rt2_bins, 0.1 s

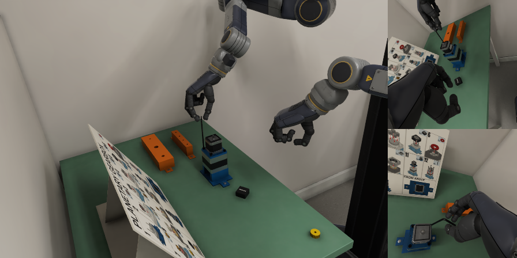R 487 -231 194, 9 17 -98, 89 -45 0, 9, tips 15 35 124, 24 59 126, 6 59 125, -10 40 66, -21 39 60. L 358 17 172, 0 0 -100, -58 82 0, 7, tips 17 -32 106, 18 -63 108, 7 -43 74, -10 -40 66, -21 -39 59. Base. Camera 845 539 607, -35 -81 -47, -90 44 -9

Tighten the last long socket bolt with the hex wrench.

0 128 128 128 128 128 129 230 128 128 128 128 128 128 128 128 128 128 128 128 128 128 128 128 128 128 128 128 128 237 128 128 128 128 128 128 128 128 128 128 128 128 128 128 128 128 128 128
